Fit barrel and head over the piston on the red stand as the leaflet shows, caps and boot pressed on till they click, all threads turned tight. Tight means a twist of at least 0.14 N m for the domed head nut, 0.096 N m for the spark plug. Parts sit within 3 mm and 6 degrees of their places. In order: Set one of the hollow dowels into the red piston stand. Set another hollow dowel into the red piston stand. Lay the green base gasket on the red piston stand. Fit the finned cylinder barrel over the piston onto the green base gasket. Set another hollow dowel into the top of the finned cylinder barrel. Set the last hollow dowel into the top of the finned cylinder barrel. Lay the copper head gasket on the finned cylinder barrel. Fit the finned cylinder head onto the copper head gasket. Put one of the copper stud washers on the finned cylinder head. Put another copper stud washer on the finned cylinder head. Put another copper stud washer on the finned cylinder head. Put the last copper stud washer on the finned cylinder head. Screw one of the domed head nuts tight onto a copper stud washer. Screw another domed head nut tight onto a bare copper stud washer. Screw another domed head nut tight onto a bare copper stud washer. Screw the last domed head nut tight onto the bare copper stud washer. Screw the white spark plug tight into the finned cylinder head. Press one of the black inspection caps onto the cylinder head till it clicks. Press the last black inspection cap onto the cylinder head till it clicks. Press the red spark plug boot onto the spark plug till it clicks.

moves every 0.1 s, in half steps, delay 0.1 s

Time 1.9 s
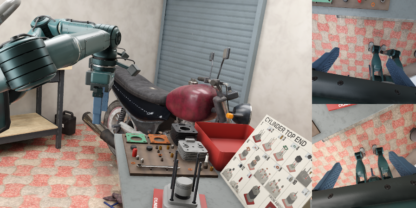C516 R468576470499600500499500400110e443531400 L454579556499600500499500400110e389529594

hold
R500494500 L500494500
R500482500e500482500 L500482500e500482500
R500466500e500464500 L500464500e500464500
R500454500e500456500 L500452500e500454500
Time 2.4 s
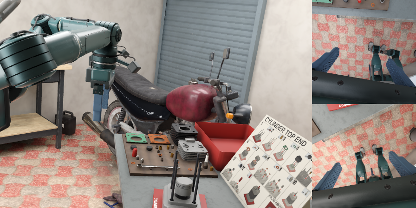C516 R468572470499600500499500400110e443527400 L454574556500600500499500400110e389525594

R500446500e498454501 L500448500e499452498
R500452500e498456501 L500454500e499456498
R500460500e500460500 L500460500e500460500
R500464500e502462499 L500464500e501462502
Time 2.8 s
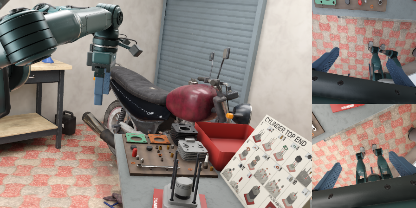C516 R468561470500600500499500400110e442517400 L454564556500600500498500400110e389515594

R500472500e503464498 L500474500e501464504
Re502478499 L500488500
hold
hold
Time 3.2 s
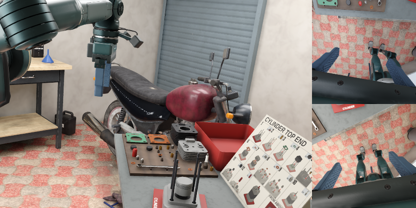C516 R468558470499600500499500400110e443513400 L454561556499600500499500400110e390511594

hold
hold
hold
B501502501
B503505504
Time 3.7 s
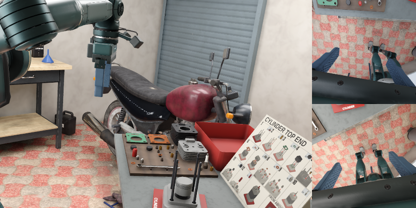C516 R468558470499600500499500400110e443513400 L454560556499600500499500400110e390511594

B505508507
B506511510
B508514512
B510517515
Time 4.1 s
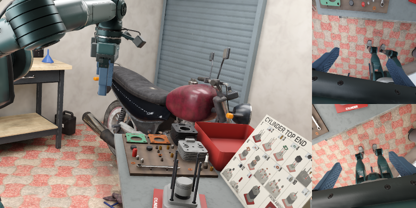C516 R470558477499600500501500400110e448513407 L454560562500600500501500400110e389511599

B512521517
B513523520
B514526522
B515528524
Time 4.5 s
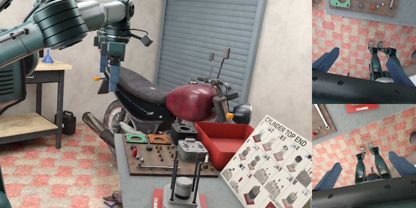C516 R475558490499600500506500400110e454513418 L454560574500600500506500400110e387511607

B517531526
B518532528
B519534529
B519536530
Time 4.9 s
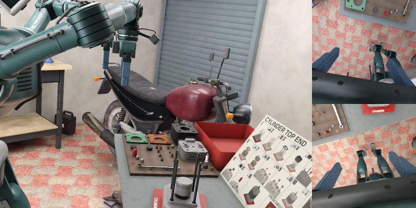C516 R480558512499600500514500401110e466513438 L453560595500600500514500401110e384511622

B520538531
B521538532
B521538533
B522539534
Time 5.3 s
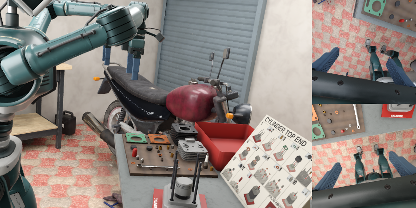C516 R485558543500600500525500403110e480513472 L449560622500600500524500403110e376511644

B521539533
B521539533
B521539533
B521538532
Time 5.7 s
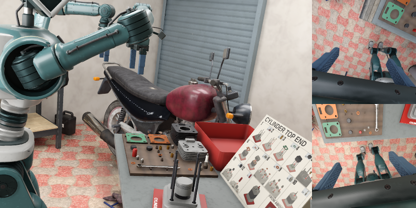C516 R486558572500600500534500406110e488513501 L442560647500600500534500406110e368511662

B521538531
B520536531
B518534529
B518533528
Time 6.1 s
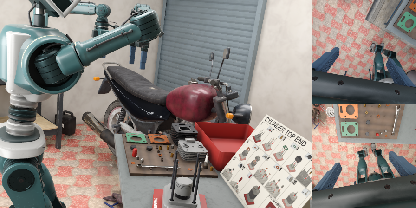C516 R485558600500600499543500410110e494513528 L434560670500600500543500410110e358511677

B517531526
B516528524
B514525521
B513523520
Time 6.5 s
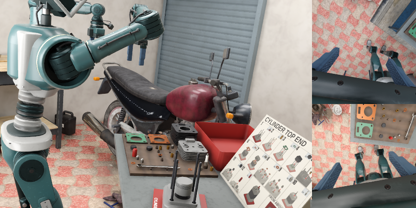C516 R482558622500600499550500414110e496513551 L425560689500600500550500413110e350511689

B511520518
B510518515
B508515512
B507511510
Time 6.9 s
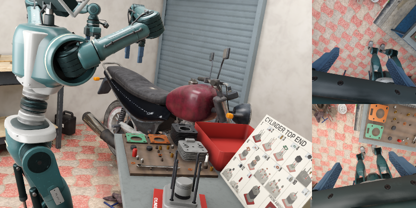C516 R479558635500600499554500416110e496513562 L419560699500600500554500416110e345511695

B505508507
B503505504
hold
hold
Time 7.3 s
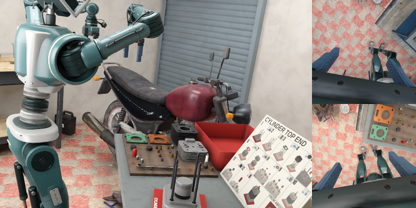C516 R477558642500600499556500417110e497513569 L417560704500600500556500417110e342511698

hold
hold
hold
R512508486500506503460
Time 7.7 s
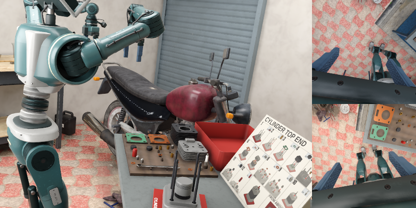C516 R477558641500600500556500417110e497513569 L417560704500600500556500417110e342511698

R528520467496512505460
R550534443494520509460
R564544428494526512460
R569552419495528514460
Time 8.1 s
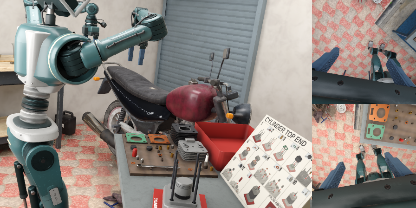C516 R485563632494600497546500411084e503518558 L417560704500600500556500417110e342511698

R569556419495528514460e527536415
R568558420495526514460
R567560423495526514460
R567564426497528512500
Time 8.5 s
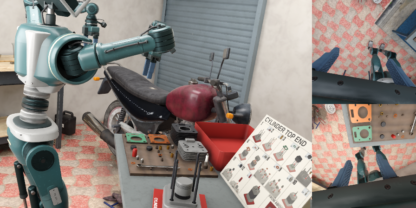C516 R501575615483598496527501404048e508527539 L417560704500600500556500417110e342511698

R567566426497528512500
R564568425497526512500e499538438
R564570428498524511500e496534444
R563570431500524513500
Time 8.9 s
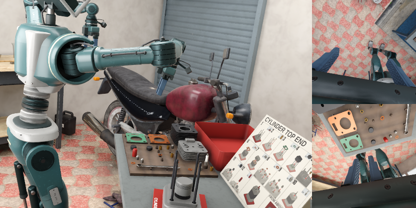C516 R515590598473596498506500400021e509536525 L417560704500600500556500417110e342511698

R562572432500526513500
R557572436501524512500
R551564445502520509500
R539546459500516507500
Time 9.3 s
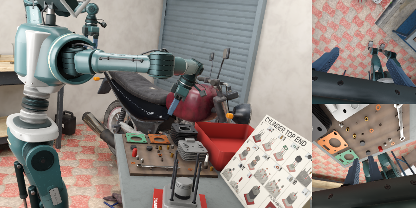C516 R528606584464593505488500401021e508545518 L417560704500600500556500417110e342511698

R524528475501510504500
R510514490
R503504498
hold
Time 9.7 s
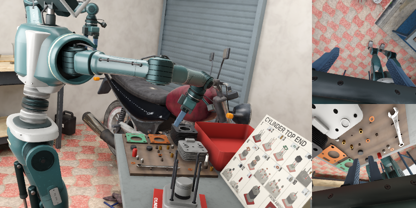C516 R533612579462592508482500402021e507547517 L417560704500600500556500417110e342511698

hold
hold
R498516501
R500536500
R499564498498500501500
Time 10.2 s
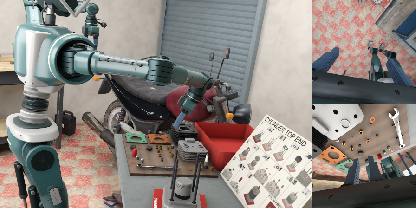C516 R533615579462592508482500402021e508548518 L417560704500600500556500417110e342511698

R499586498e507524520
R499592498
R500580500
R500558500
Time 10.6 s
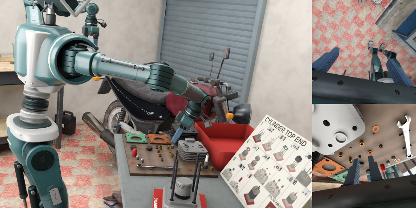C516 R533634579461592507482500402021e509555522 L417560704500600500556500417110e342511698

R500534500
R500516500
hold
hold
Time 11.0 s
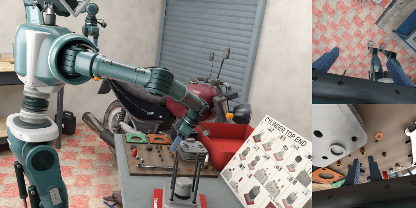C516 R533639579461592507482500402021e509557523 L417560704500600500556500417110e342511698

R500514500
R501528502
R500532500
R500526500
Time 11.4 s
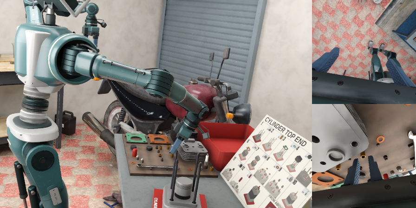C516 R533643579461592507482500402021e509559524 L417560704500600500556500417110e342511698

R500514500
R500504500
hold
hold
R500500500499500498479
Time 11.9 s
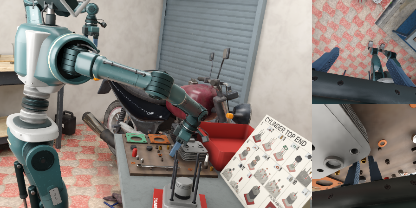C516 R533645579461592507482500402021e509560525 L417560704500600500556500417110e342511698

hold
R500500500500500500500
hold
R500496500
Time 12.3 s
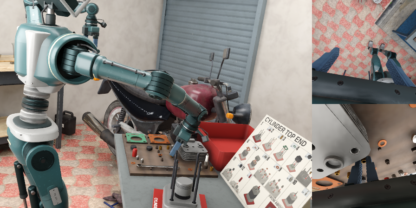C516 R533645579462592507482500402011e509560525 L417560704500600500556500417110e342511698

R500480497
R499460488500502500500
R495446456500516500500
R493440423500532500500
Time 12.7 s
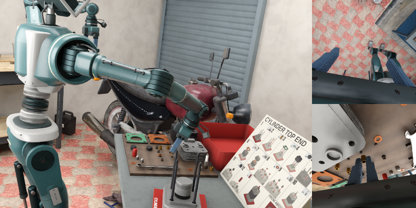C516 R532638575462592508477499403011e507556518 L417560704499600500556500417110e342511698

R490440403501538502500
R489444398501540502500
R491446397500540500500
R492448399500540500500
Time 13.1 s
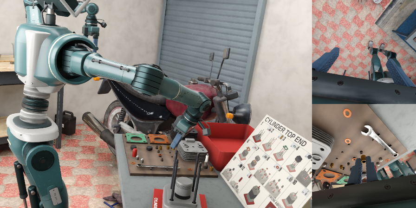C516 R531625553467592520449500414011e495551494 L417560704499600500556500417110e342511698

R491448397500540503500
R490448396500538503500
R491448397500538500500
R494448398500540500500
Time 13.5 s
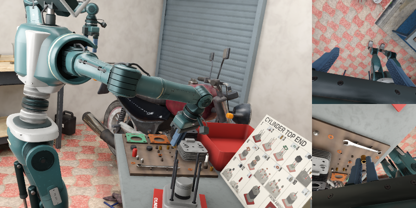C516 R529613530474592529425500433011e478551478 L417560704500600500556500417110e342511698

R493448396500540500500e429514461
R493448396500538500500e436518468
R494452395498540501500e445516476
R493456393498542501500
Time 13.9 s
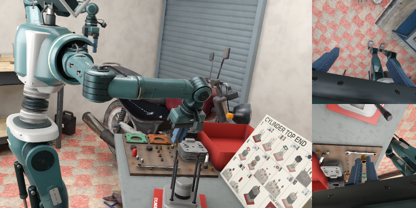C516 R528601507485592535409500459011e463554470 L417560704500600500556500417110e342511698

R493462390500542500500
R494472388500542500500
R493486390500542500500
R495498402500540500500e478508494
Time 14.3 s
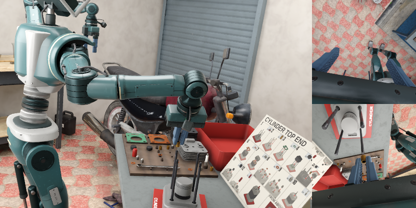C516 R526595482497592539400500491011e454555467 L417560704500600500556500417110e342511698

R498506430498526501500
R499508458498512501500
R500506483
R499502496
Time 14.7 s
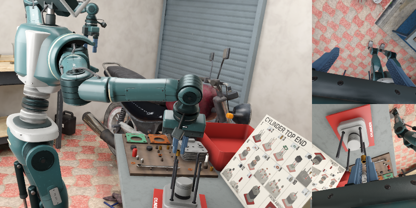C516 R526596472501592539400500504011e452555467 L417560704500600500556500417110e342511698

hold
hold
R500508503
R501516504
R501516504
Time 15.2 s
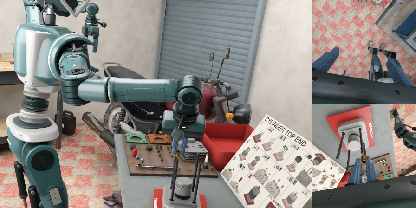C516 R526597472501592539400500503011e452556467 L417560704500600500556500417110e342511698

R501514502
hold
R500504500500502500500
hold
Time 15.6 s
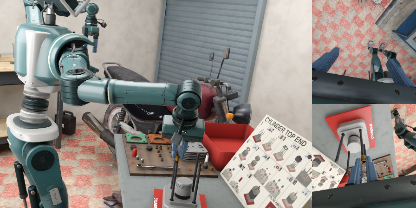C516 R526600472501592539400500504011e452556467 L417560704499600500556500417110e342511698

hold
R498516501
R500534500
R500554500
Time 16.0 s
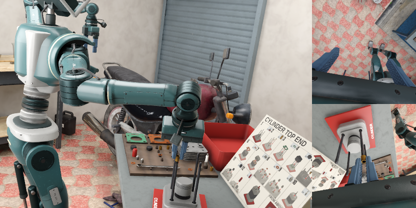C516 R526602472502592539400501504011e451556467 L417560704499600500556500417110e342511698

R500568500e501512502
R500572500e504516502
R500572500e502514503
R500572500
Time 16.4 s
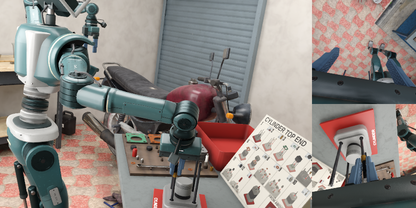C516 R526617472502592539400500504011e452559467 L417560704500600500556500417110e342511698

R500568500
R500552500
R500532500
R500516500
